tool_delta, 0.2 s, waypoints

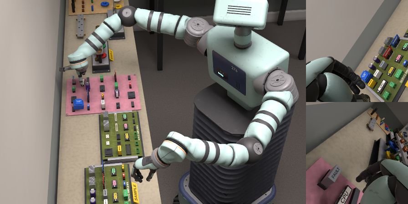R -332 1320 1633, 1 100 0, 1 0 100, 42, tips 13 2 105, 13 76 105, 5 36 62. L -26 1135 894, 0 100 0, 99 0 -14, 10, tips 13 -28 105, 18 -51 105, 4 -51 106. Base. Camera 2160, 0 67 74, 100 0 0

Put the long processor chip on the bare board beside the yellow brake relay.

R501500503499500501499t500501499i500500500m500500500 L500500500500500500499i500500501m500500500
